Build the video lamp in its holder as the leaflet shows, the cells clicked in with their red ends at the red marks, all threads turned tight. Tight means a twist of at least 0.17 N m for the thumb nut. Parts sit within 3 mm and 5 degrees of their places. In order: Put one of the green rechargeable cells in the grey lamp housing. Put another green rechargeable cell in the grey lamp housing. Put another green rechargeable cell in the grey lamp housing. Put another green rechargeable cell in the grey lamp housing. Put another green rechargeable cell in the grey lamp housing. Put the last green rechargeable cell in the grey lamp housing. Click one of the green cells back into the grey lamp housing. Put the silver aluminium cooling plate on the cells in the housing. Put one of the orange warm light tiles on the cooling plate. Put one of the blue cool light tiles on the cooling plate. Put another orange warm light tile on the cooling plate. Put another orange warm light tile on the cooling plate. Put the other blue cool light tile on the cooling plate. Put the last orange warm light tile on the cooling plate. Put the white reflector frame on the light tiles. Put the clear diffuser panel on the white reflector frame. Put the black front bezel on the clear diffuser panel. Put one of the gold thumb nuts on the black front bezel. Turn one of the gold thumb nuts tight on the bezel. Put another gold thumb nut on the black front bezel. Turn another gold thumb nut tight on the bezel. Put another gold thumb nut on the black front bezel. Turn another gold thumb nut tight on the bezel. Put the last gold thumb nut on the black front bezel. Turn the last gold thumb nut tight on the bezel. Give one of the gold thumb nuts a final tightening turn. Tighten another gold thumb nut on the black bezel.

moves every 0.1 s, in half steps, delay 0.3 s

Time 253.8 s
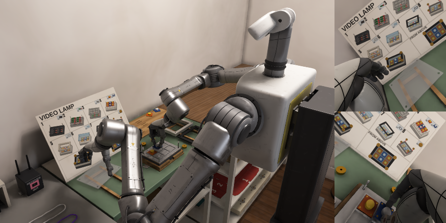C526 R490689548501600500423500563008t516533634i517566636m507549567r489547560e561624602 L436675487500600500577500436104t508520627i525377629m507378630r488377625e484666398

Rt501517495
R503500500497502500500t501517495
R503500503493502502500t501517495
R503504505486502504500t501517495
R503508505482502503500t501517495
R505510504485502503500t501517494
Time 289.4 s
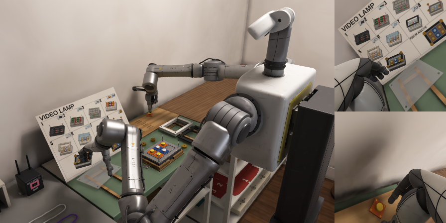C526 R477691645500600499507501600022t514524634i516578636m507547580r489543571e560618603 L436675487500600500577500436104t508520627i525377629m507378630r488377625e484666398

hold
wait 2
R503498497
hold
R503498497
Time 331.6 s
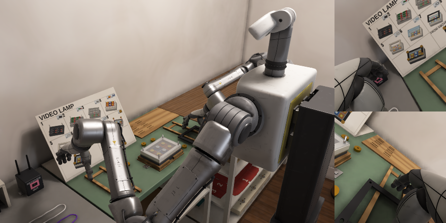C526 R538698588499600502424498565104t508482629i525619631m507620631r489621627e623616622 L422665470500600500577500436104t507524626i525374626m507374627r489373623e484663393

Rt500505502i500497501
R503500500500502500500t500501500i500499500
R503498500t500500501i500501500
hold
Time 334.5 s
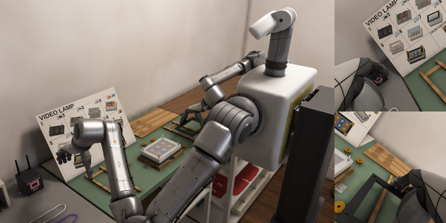C526 R530683580498600501424498565104t508487631i525616633m507616633r489615631e611613622 L422665470500600500577500436104t507524626i525374626m507374627r489373623e484662393

R410498396t498506501
R419500406t498506501
R432500422500498503500t498506501
R454508446t498506501
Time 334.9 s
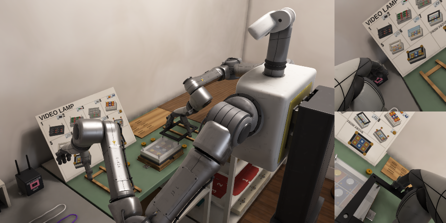C526 R510681558499600501424498564104t508487631i525616633m507616633r489615631e579621613 L421665470500600500577500436104t507524626i525374626m507374627r489373623e484662393

R476516472t498506501i500492503
R493514489t498506501
Rt498506501
R503500500t498505501
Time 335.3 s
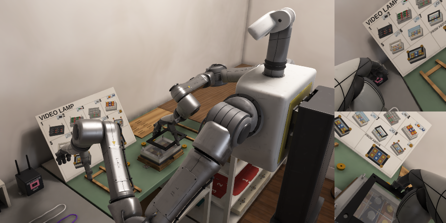C526 R499683545498600502423498564104t508487631i525617633m507616633r489615631e564625604 L421665469500600500577500436104t507524626i525374626m507374627r489373623e484662393

Rt498505501
Rt498506501
R499498502497500500500t498506501i499493502
R494498500t498506501
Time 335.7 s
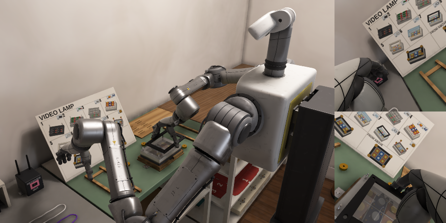C526 R499684545498600502423497564104t508486631i526616633m507615633r489615631e564626603 L422665469500600500577500436104t507524626i525374626m507374627r489373623e484663393

R486500498494500500500t498506501
R477504496492500501500t498506501
R479508498492500501500t498506501
R486508498494500500500t498506501
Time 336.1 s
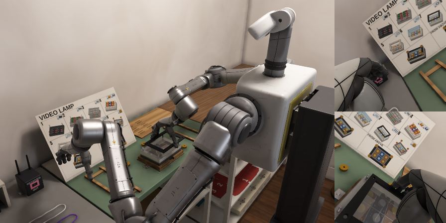C526 R497684545498600499423499564104t508486631i525616633m507615633r489615631e564626603 L422665469500600500577500436104t507524626i525374626m507374627r489373623e484663393

R493506499t498506501
R500504500t498506501
R503504500t498506501
R503506500t498506501
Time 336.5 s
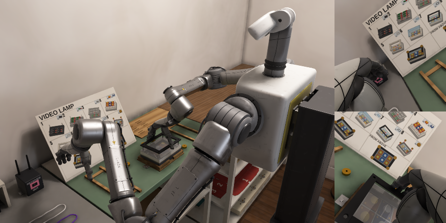C526 R493686544498600495423502564104t508486631i525616633m507615633r489615631e563627602 L421665469500600500577500436104t507524626i525374626m507374627r489373623e484663393

R503506500t498506501m501499501
R503506503t498506501
Rt498506501
Rt498506501
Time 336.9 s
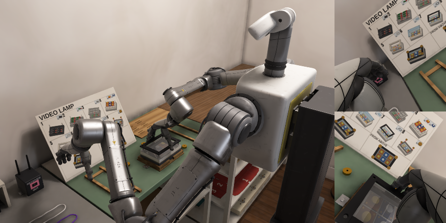C526 R493688544498600495423502564104t508486631i525616633m507616633r489615631e563628602 L422665469500600500577500436104t507524626i525374626m507374627r489373623e484663393

Rt498506501
Rt498506501m499499500r500496501
Rt498506501
R504488501t498506501
R507472501t498506501m500499500
R514464502504500498500t498506501
R527466502510500498500t498506501
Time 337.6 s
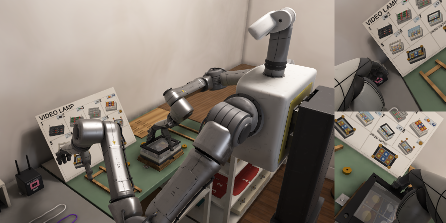C526 R493688544498600495423502564104t508486631i525616633m507616633r489614631e564628602 L421665469500600500577500436104t507524626i525374626m507374627r489373623e484663393

R530486502510498498500t498506501
R524508502507498498500t498506501
R514514502504500498500t498506501
Rt498506501
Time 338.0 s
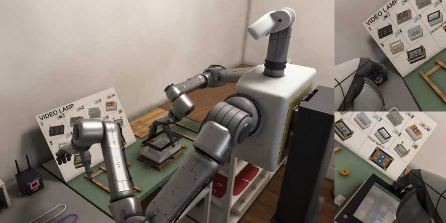C526 R496682545499600499423500564104t508486631i525616633m507616633r488614631e563624603 L421665469500600500577500436104t507524626i525374626m507374627r489373623e484663393

Rt498506501
Rt498506501
Rt498506501
R500500500t498506501
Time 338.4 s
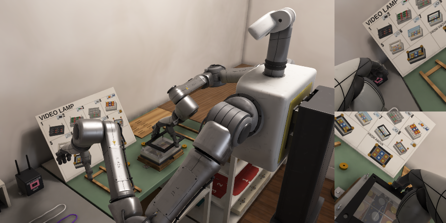C526 R498684545500600502423499564104t508486631i525616633m507616633r488614631e563624603 L421665470500600500577500436104t507524626i525374626m507374627r489373623e484663393

R496500499t498506501
R487502497499500502500t498506501e495510493
R480504493497500503500t498506501
R481508495t498506501
R487508497499500502500t498506501
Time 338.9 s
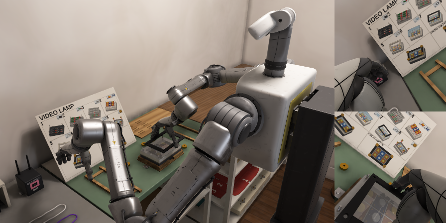C526 R497684545500600501423499563104t508486631i525616633m507616633r488614631e562625602 L422665469500600500577500436104t507524626i525374626m507374627r489373623e484663393

R496508499t498506501
R501504498499500502500t498506501
R503504500t498506501m500498500
R503506500t498506501
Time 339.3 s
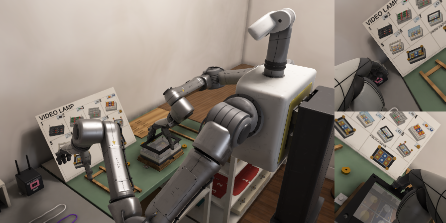C526 R493686544499600500423499564104t508486631i525616633m507616633r488614631e561627601 L421665469500600500577500436104t507524626i525374626m507374627r489373623e483663393

R503506500t498506501
R503504500t498506501
R503502500t498506501
Rt498506501
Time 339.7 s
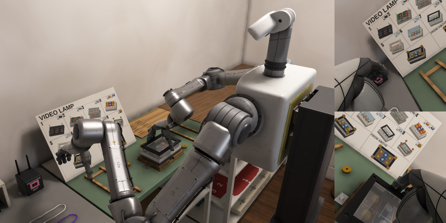C526 R493688544498600500423499564104t508486631i525616633m507615633r488614631e561628601 L421665469500600500577500436104t507524626i525374626m507374627r489373623e483663393

Rt498506501
Rt498506501
Rt498506501
R502500501t498506501
R502502501t498506501
R504508501t498506501
R503512500t498506501
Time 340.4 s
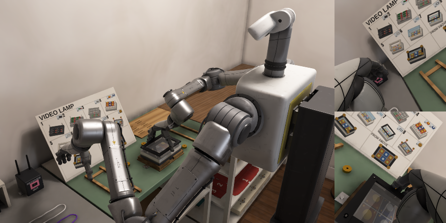C526 R493688544498600500423499564104t508486631i525616633m507615633r488614631e562628601 L421665469500600500577500436104t507524626i525374626m507374627r489373623e483663393

R503510500t498506501
R503506500t498506501
R503504500t498506501
Rt498506501
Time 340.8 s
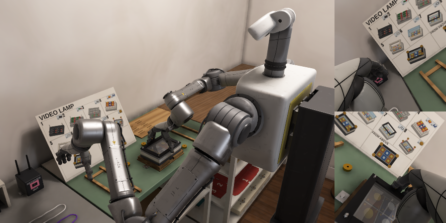C526 R493691544498600500423499564104t508486631i525616633m507615633r488614631e562629600 L421665469500600500577500436104t507524626i525374626m507374627r489373623e483663393

Rt498506501
Rt498506501
Rt498505501i500494502
R504498501t499502500i500497501m500499500r500498501
Rt500500499i500501500m500501500r500501500
R503496500
Rt500499499i500500499m500501499r500501499
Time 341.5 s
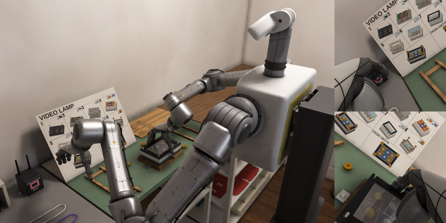C526 R493691544498600500423499564104t508486631i525616633m507615633r488615631e562629600 L421665469500600500577500436104t507524626i525374626m507374627r489373623e483663393

R503490500t500499500i500500499m500501499r500501499
R503480500t500498499i500504497m500502498r500502498
R503462500t499494497i500511493m500506496r500506496
R503446500t499492496i500515490m500509494r500509494e493476505
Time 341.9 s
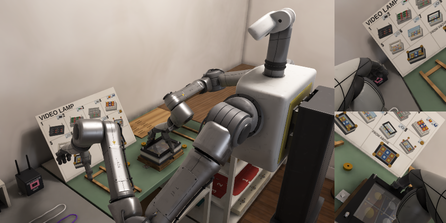C526 R493691544498600500423499564104t508484629i525617633m507617632r488616630e562629600 L421665469500600500577500436104t507524626i525374626m507374627r489373623e483663393

R503450500i500509493m500507496r500509494e496480505
R503462500t500497499i500500498
R502478501i500497501m500501500
hold
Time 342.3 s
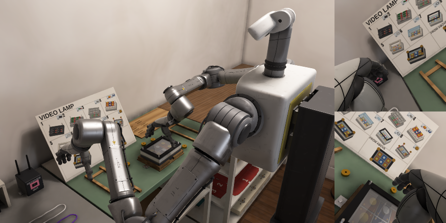C526 R493681544498600500423499564104t507478626i525629625m507625627r488625624e561625602 L421665469500600501577500436104t507524626i525374626m507374627r489373623e483663393

Ri500499501
hold
hold
Rt500500501i500499501r500499500
Rt500503503i500495504m500497503r500485504
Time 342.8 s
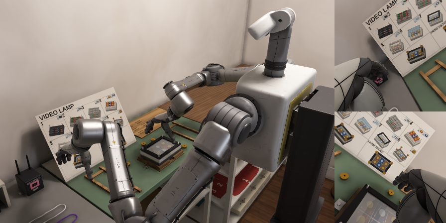C526 R493679544498600500423499564104t507477626i525626626m507626627r488627623e560623602 L421665469500600500577500436104t507524626i525374626m507374627r489373623e484663393

Rt501509505i500490507m500493506r499446499
Rt501512505i501488507m500489507r499427474
Rt501510504m500490506r501440449
Rr501471457
Rm500497501r501493479
Rr501499493
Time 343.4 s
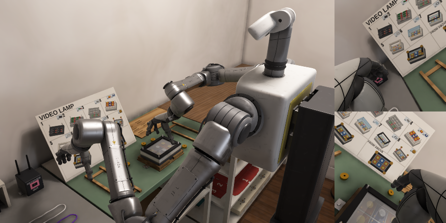C526 R493679544498600500423499564104t508486632i526615634m507617633r488559609e560623602 L421665469500600500577500436104t507524626i525374626m507374627r489373623e484663393

Rt500502501i500499501m500499500r500500494
R504498501t501505501i500496501m500496500
Rt501508501i500493501m500492500r500500498
R510498503t502510501i500492500m500490500
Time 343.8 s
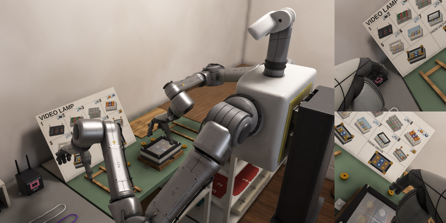C526 R493679544498600500423499564104t509490633i526613635m507613635r489543575e560623602 L421665469500600500577500436104t507524626i525374626m507374627r489373623e484663393

R516498506t501508500i500495498m500490500
R525498511i500497498m500490500
R534498516t501503499i500496499m500489500
R542498522500498500500t501506500i500493500m500489500
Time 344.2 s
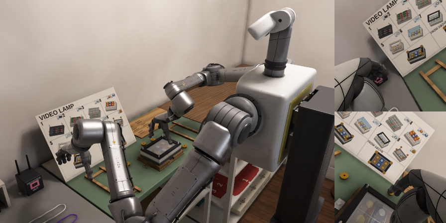C526 R494679544498600500423499564086t510500636i526601637m507603635r489543571e562623603 L421665469500600500577500436104t507524626i525374626m507374627r489373623e484663393

R548498524t501509500i500491500m500489500
R552500525501498498500t502510500i500490500m500489500
R555502525t502509500i500490500m500490500
R553506527t502510500i500489500m500495500e552502525
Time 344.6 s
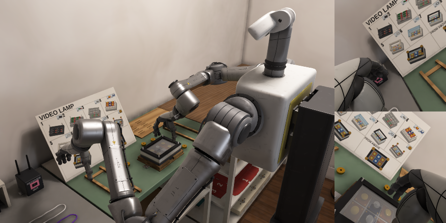C526 R501679548498600500422499563070t511506634i525595636m507589635r489543571e568622608 L421665469500600501577500436104t507524626i525374626m507374627r489373623e484663393

R553512527500498500500t502510500i500495500m500497500
R553518527t500503500i500495500
R555522525t500503500i500497500
R550524524501498498500m500498500
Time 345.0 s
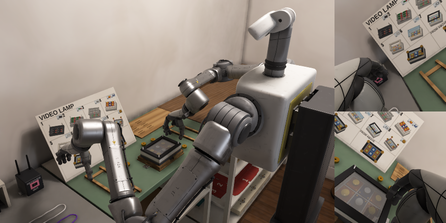C526 R512680554498600500422498562046t513518634i525582636m507579635r489543571e579621613 L421665469500600501577500436104t507524626i525374626m507374627r489373623e484662393

R549526523t500500499m501500500
R540526521t500501500m500501500
R531528516t500501500m500501500
R521526510
